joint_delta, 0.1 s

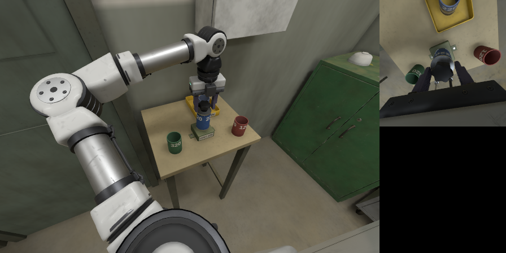R joints -32 110 77 105 67 96 104, 657 -188 150, 1 0 -100, -1 -100 0, 57. Torso joints 527. Camera 248 -21 499, 67 -18 -72, -26 -97 0

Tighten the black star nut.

R497514510497488487223500 T499
